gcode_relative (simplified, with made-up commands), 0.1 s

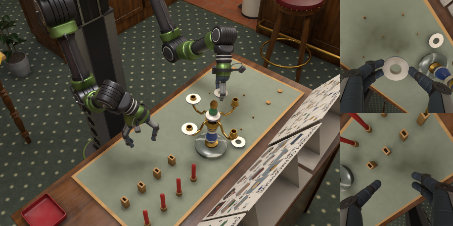R 524 -249 145, 13 -4 -99, -56 -83 -4, 65, tips 0 -42 145, 12 41 146, -12 41 146. L 586 131 157, -1 0 -100, 67 -74 -1, 48, tips 0 33 145, 12 -33 146, -12 -33 146. Base. Camera 1182 -725 1112, -50 48 -72, 72 70 -4

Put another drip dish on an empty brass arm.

T2 G91 G1 X10.9 Y-12.8 Z16.4 A0.2 B0.2 C-0.8 S34.0
